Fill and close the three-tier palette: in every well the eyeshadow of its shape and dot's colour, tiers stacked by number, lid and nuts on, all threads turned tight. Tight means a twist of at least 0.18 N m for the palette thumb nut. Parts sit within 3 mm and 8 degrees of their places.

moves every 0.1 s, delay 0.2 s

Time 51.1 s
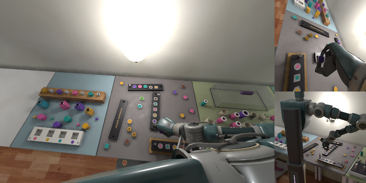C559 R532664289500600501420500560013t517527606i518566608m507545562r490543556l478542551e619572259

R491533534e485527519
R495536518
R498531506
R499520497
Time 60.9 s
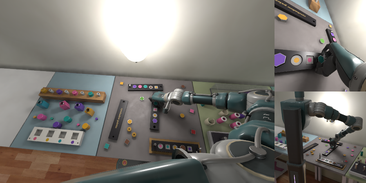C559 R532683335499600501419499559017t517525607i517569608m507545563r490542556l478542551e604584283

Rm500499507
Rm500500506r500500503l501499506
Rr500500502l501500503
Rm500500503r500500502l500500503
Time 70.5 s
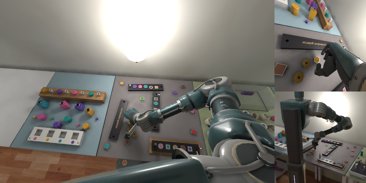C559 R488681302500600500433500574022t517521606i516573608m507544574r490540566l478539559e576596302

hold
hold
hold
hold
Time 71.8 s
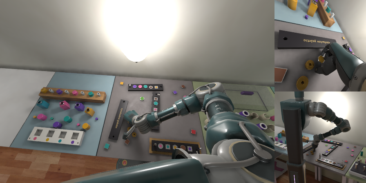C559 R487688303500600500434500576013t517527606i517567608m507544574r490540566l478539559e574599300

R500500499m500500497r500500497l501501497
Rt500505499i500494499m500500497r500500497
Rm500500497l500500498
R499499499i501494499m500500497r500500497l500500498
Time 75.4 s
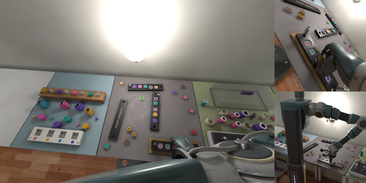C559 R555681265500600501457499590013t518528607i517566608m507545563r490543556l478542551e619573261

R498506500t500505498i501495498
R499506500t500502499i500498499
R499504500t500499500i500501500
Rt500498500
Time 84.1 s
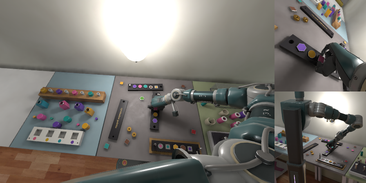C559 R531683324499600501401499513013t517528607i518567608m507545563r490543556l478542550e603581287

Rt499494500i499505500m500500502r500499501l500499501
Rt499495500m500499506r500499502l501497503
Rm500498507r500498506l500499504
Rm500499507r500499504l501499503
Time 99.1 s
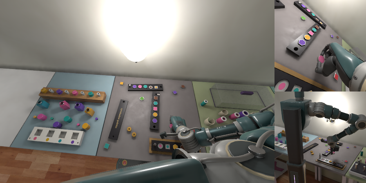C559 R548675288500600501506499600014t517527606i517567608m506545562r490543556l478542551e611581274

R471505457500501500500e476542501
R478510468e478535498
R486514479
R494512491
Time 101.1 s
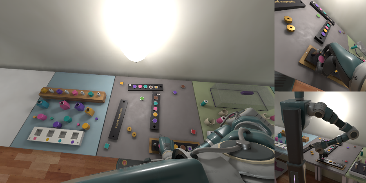C559 R534684267500600501509499600014t517527606i517567608m506545562r490543556l478542551e599602274

R499500500t500497500i500503500
Rt500496500i500504500
Rt499497500m500499502r500499502l500499501
Rm500498507r500498504l500498503
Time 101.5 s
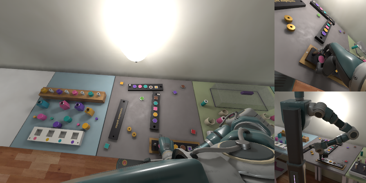C559 R534684267500600501509499600018t517524606i517570608m506545562r490543556l478542551e598602274

Rm500499508r500496505l501498505
Rm500499507r500498506l501499503
Rm500500505r500500504l501498503
Rm500500504r500501503l501499503
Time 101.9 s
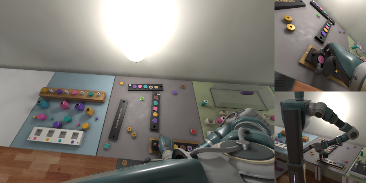C559 R534684267500600501509499600021t517522606i517572608m506543568r490541559l478540554e598602274

Rr500500502
Rr500500502
R499498499r500500502l500500502
R500492500
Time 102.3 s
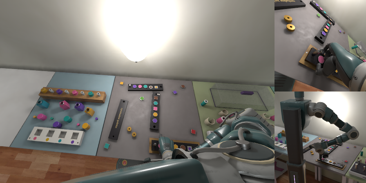C559 R534684267500600501509499600021t516522606i517572608m506543574r490540564l479539558e598602274

R502485503
R508482517e513477506
R516483532
R522489544
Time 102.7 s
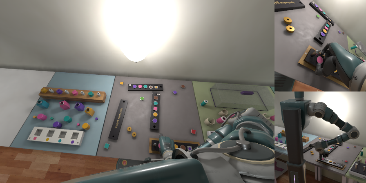C559 R534680268500600501509499600021t516522606i517572608m506543574r490541566l479539560e601598275

R526496548500499500500
R527499550500498500500
R527499550500498499500e516465497
R526499550500498500500e512470497
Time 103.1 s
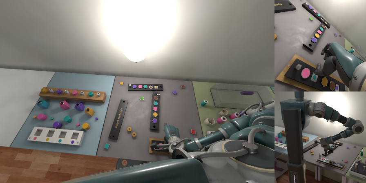C559 R544677286500600501508499600021t516522606i517572608m506543574r490541566l479539560e610582275

R526500550500498500500e509475498
R526500550500498500500
R526499550501498500500
R526499550501498500500
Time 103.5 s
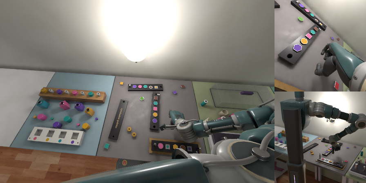C559 R555677307500600500505500600021t516522606i517572608m506543574r490541566l479539560e614572274

R527499550500497500500
R526499550
R526499550501498500500
R526499550501498500500e493497515
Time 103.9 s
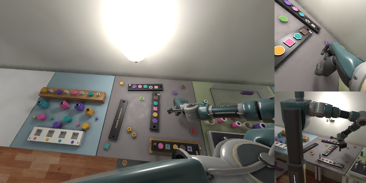C559 R566676328499600500501500600021t516522606i517572608m506543574r490541566l479539560e614568275

R526499550501497499500
R526499550
R526500549500498500500
R526501549500498500500
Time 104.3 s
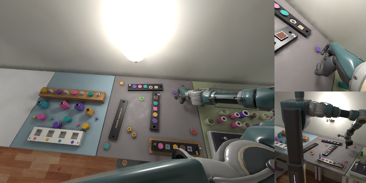C559 R576676349500600501497499600021t516522606i517572608m506543574r490541566l479539560e611567282

R525502547
R518507536501499499500
R512511524
R506512509
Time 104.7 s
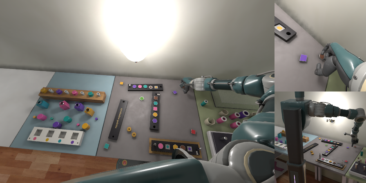C559 R587678369499600500495500600021t516522606i517572608m506543574r490541566l479539560e602568293

R502507501
R500503498
hold
hold
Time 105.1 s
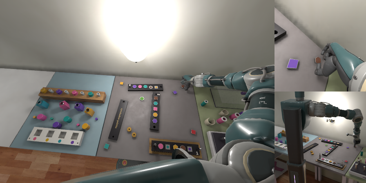C559 R589682373500600500495500600021t516522606i517572608m506543574r490541566l479539560e599571296

hold
hold
R499501498500503500500
R499504499500506500500
R498509499500507500500
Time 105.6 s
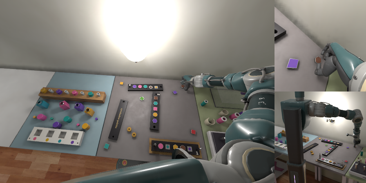C559 R590682373500600501496499600021t516522606i517572608m506543574r490541566l479539560e599572296

R498512500500506500500t501503500i500497500
R499511499t501508500i500491500
R499507499i500495500
Rt500502499i500498499m500500499r500500499l500500499
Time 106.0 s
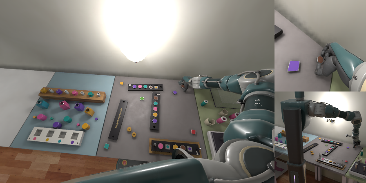C559 R589687373499600500504500600017t517524606i517569608m506543574r490541566l479539560e597576296

Rt500503499i501497498m500500497r500500497l501500497
R499500498t500503498i501495497
Rm500500497r500500497
Rt501505498i501494498m500500497r500500497l501500497
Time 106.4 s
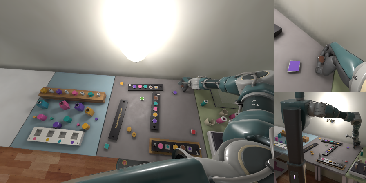C559 R589688373499600500504500600013t517527606i518567607m506543571r490541564l479539557e597577296

Rt501506499m500500497
R499498499m500500497r500500497
R499492499m500500497r500500497l500500498
R498484499
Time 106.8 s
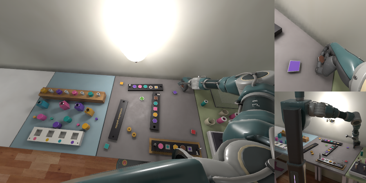C559 R589688373500600500504500600012t517528606i518567607m506543568r490540561l480539555e597577296

R491473499501498500500m500500497r500501497l500501498
R480467498500495500500e506471503
R465473497500491500500e500476507
R452483497500488500500m500501498r499501499l500501499e496489507
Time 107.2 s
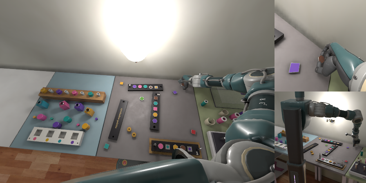C559 R585678373499600501501499600012t518528606i518567607m506544565r490541557l479540552e600569295

R445494496500487500500
R444498496500487500500
R444500496500486500500r500501499l500501499
R444499497500486500500
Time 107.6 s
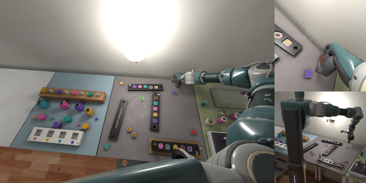C559 R565674372500600501484499599013t518528606i518567607m506545563r490542557l479541551e598567298

R444499497500487500500
R444499497500487500500e475501520
R445502497500487500500e472501520
R449504497500487501500e471504519
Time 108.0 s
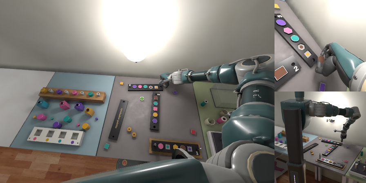C559 R542674371500600501465499594013t518528606i518567607m506545563r490542556l478542551e590567305

R462510497500490501500
R477513497500493500500
R490512497500496500500
R496507498
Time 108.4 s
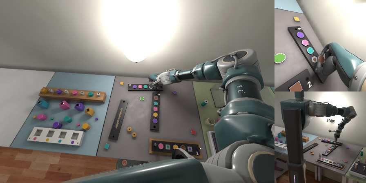C559 R527678370500600500452500588013t518528606i518567607m506545563r490542556l478542551e580570310

hold
hold
hold
hold
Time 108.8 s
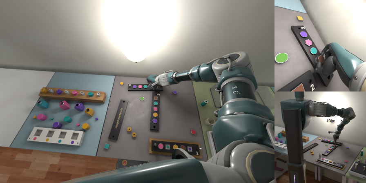C559 R526680370499600500450499587013t518528606i518567607m506545563r490542556l478542551e579572311

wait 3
R499502499500498500500
R499504499
R499506499500498500500
R499505499t500504498i500496499
R499505498t500501500i500499500
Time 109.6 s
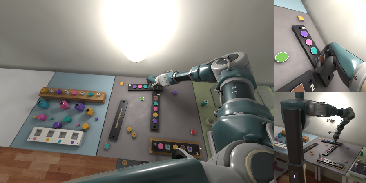C559 R526682370499600500449500586013t518528606i518567607m506545563r490542556l478542551e578573311

R499503498t500499500i500501500
R500502499t500498500
Rt500498500i500502499
Rt500497500i500502499
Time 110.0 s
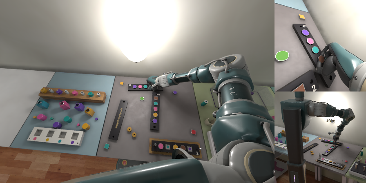C559 R526684370499600500448499585014t518527606i517568608m506545563r490542556l478542551e578575310

Rt500496500i500504500
Rt499496500m500499504r500500503l500499503
Ri499502501m500498507r500499504
Rm500498507r500497504l501498506
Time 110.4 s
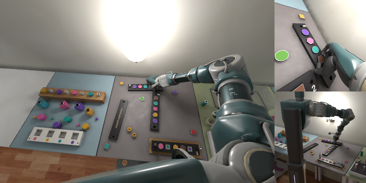C559 R526684370499600500448499585019t518523606i517571607m506545563r490542556l478542551e578575310

Rm500500506r500499505l500499504
Rm500501505l500500503
Rr500500504l500500502
Rr500500502
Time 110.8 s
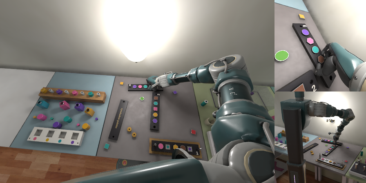C559 R526684370499600500448499585021t517521606i517572608m506543571r490540562l478540556e578575310

Rr500500502
R499498499r500500501l501500501
R498492499
R495486499501501499500r500500501
R480482501503505500500l500500501
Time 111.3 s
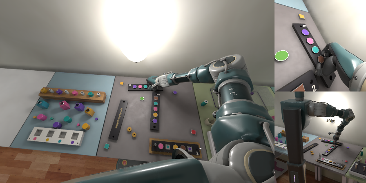C559 R526684370499600500448499585021t517521606i517572608m506544574r490540565l478540558e578575311

R464484504504509500500
R451488506506513500500e479515506
R445493506507516501500e469521508
R443496507506518501500
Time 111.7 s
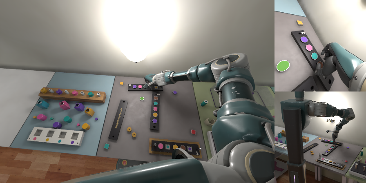C559 R516677372499600504456496590021t517521606i517572608m506544574r490540566l479540559e575575312

R443498508504518501500
R443499508501518502500
R444501508499518502500e440515505
R446503509496517501500
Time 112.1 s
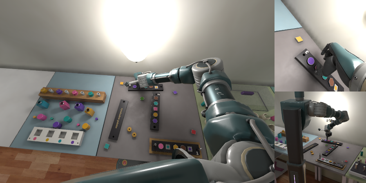C559 R493675376500599511479489597021t517521606i517572608m506544574r490541566l479540559e557584315

R448506509494517500500
R461511506493515500500
R475514503495512500500
R491512501498507500500
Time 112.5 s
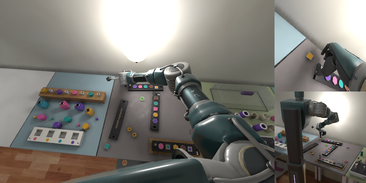C559 R472678379500600503504497600021t517521606i517572608m506544574r490541566l479540559e530590313

R497507500500503500500
R501502500
hold
R500499499500500500500
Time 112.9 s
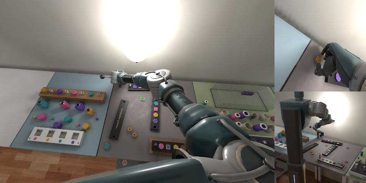C559 R468683380500600500513500599021t517521606i517572608m506544574r490541566l479540559e523593310

hold
hold
hold
R499501499
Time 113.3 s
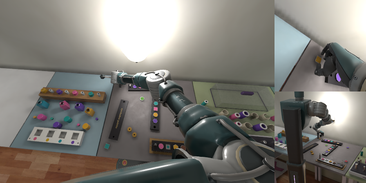C559 R469683380500600500513500599021t517521606i517572608m506544574r490541566l479540559e523593310

R500504500500501500500
R499508500
R500511499500501500500t500503500i500497500
R500510498501501500500t501508500i501491500
R500506499t501509500i501494500
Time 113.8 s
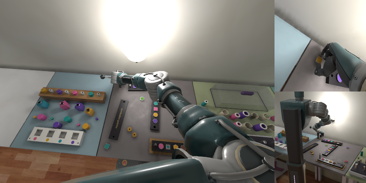C559 R468685381500600499514501599021t517521606i517572608m506544574r490541566l479540559e519595308

R500503499t500502499i500498499r500500499l500500499
R500500498500500500500t500503499i501497498m500500497r500500497l500500497
Rt500503498i501495497
Rm500500497r500500497l501501497
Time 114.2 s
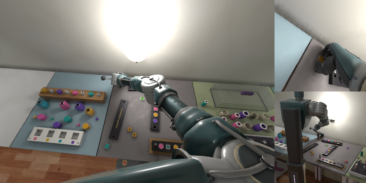C559 R468688381500600500515500599013t517527606i517567608m506544574r490541565l479540559e518597307

R500499499t501505499i501495499m500500497r500500497l501501498
Ri501494499m500500497l501501498
Rm500500497r500500497l500500498
Rt500506498m500500497l500500498
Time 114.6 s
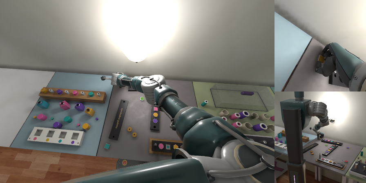C559 R469688381500600500515500599011t517528606i518565607m506544569r490541562l479540555e518596307

Rm500500497r500501497l500500498
R500496498e503503499
R500491498m500500497r500501498l500501498e509502502
R504480498502500500500e523497509
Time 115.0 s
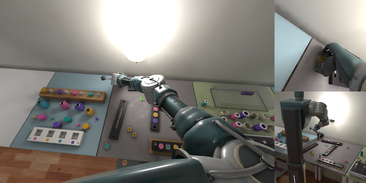C559 R468688381500600500515500599011t517528606i518565608m506544566r490541558l479541553e518597307

R510468497505499500500m500501498r499501498
R523466495507498500500
R537475492507498500500
R547486490506498500500
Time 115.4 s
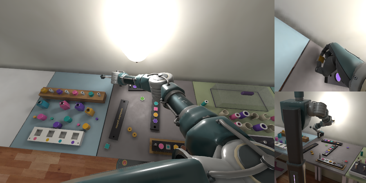C559 R471678380500600505514495599011t517528606i518565608m506544563r490542557l478542551e534593312

R551494490503497500500e556492499
R551499490500496500500e551491496
R551501492499496500500e547490494
R551502491497497499500e544489492
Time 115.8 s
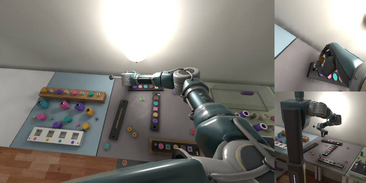C559 R490673377499599512510488599011t517528606i518565608m506545563r490542556l478542551e557590312

R551501492496497499500e542488490
R551501492495497500500e540487488
R552502492495497500500e538487487
R550503492495497500500e534488486
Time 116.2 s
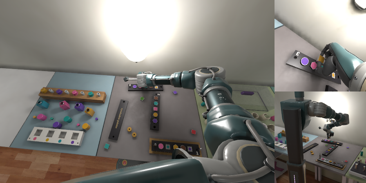C559 R511673374500600508505492600011t517528606i518565608m506545563r490542556l478542551e575585308

R548505492496497500500e530489486
R539508493497497500500
R526512495
R512512497499499499500
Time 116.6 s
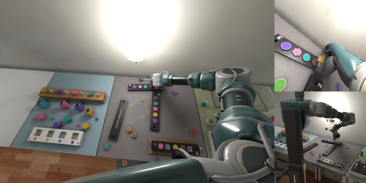C559 R532676371499600502501498600011t517528606i518565608m506545563r490542556l478542551e587581303

R503509498
R499504499
R499501499
hold
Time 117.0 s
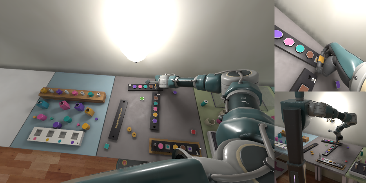C559 R537680370500600500500500600011t517528606i518565608m506545563r490542556l478542551e587582302

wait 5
R499502499500502500500
R499504500500503500500
R499506500500503500500
R499505500t501505499i501495498r500501500
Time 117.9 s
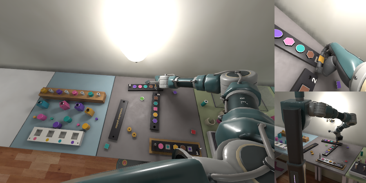C559 R536681370500600500501500600011t517528606i518565608m506545563r490542556l478542551e586583302

R499505498t500502499i500498499
R499503498t500499500i500501500r500499500
R499502499t500498500r500499500
Rt500497500i500502500
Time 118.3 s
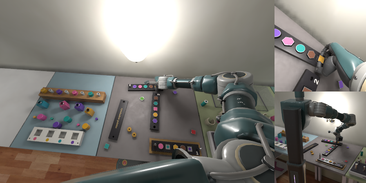C559 R536683371500600500503500600011t518528606i518565608m506545563r490543556l478542551e585584302

Rt500497500i500502500
Rt499495500i499506500m500500502r500500501l500499501
Rm500499506r500499502l500498504
Rr500499506l500499503
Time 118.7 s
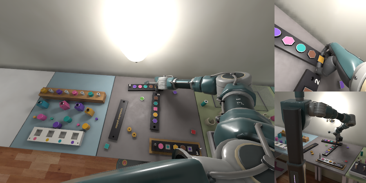C559 R536684371500600500503500600016t518525606i518568608m506545563r490542556l478542551e585585302

Rm500500506r500499505l501499505
Rm500500506l501499504
Rr500500502l501499504
Rm500500503r500500502l500500502
